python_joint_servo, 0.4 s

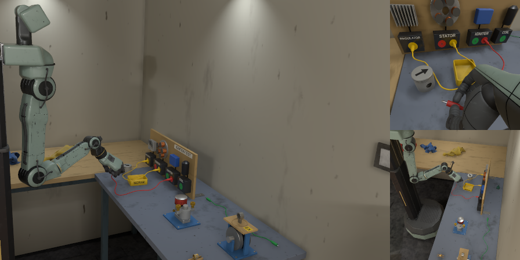R joints -21 -11 124 -10 -77 66, 490 153 46, 14 47 -87, 81 -56 -17, 0, tips 22 42 129, 25 67 131, 8 54 78, -13 51 70. Torso joints 655. Base. Camera -208 -1762 830, 52 82 -24, 85 -52 7
arm.servo_j([-0.360, -0.200, 2.162, -0.181, -1.342, 1.149])
arm.gripper.move(0.000)
arm.move_thumb(0.022, 0.042, 0.129)
arm.move_index(0.025, 0.067, 0.131)
arm.move_middle(0.008, 0.054, 0.078)
arm.move_ring(-0.013, 0.051, 0.070)
torso.move(0.655)
base.move(0.000, 0.000, 0.000)

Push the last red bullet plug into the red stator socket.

arm.servo_j([-0.420, -0.087, 2.252, -0.407, -1.557, 1.296])
arm.move_thumb(0.023, 0.048, 0.126)
arm.move_index(0.026, 0.061, 0.127)
arm.move_middle(0.008, 0.054, 0.076)
arm.move_ring(-0.013, 0.052, 0.068)
